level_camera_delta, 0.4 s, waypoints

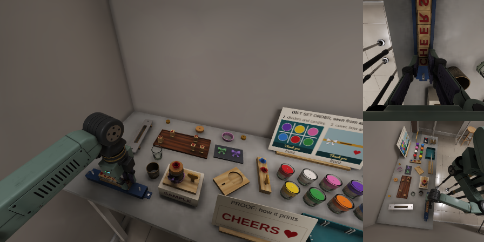R -190 490 277, 0 100 0, 31 0 95, 18. Base. Camera 540, 0 62 78, 100 0 0

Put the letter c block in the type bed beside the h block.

R500500500500500500506 B500500500
